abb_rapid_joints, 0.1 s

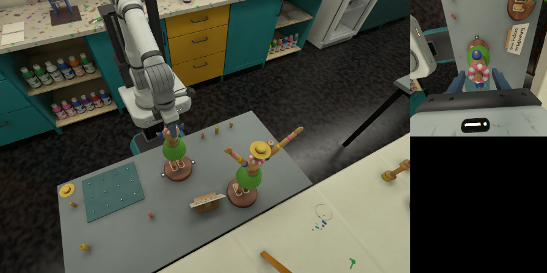R joints 5 2 112 0 66 89, 464 -39 1058, 1 0 -100, 100 -7 1, 63. Torso joints 425. Base. Camera 924 -171 1662, -49 30 -82, 51 86 1
MoveAbsJ [5.5,1.8,111.7,0.0,66.2,88.8], vmax, fine, tool0;
g_MoveTo 62.6;
Set_torso [425.1];
Set_base [0.0,0.0,0.0];

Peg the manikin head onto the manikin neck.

MoveAbsJ [4.2,1.1,110.4,0.0,68.1,90.0], vmax, fine, tool0;
Set_base [0.1,0.0,0.0];
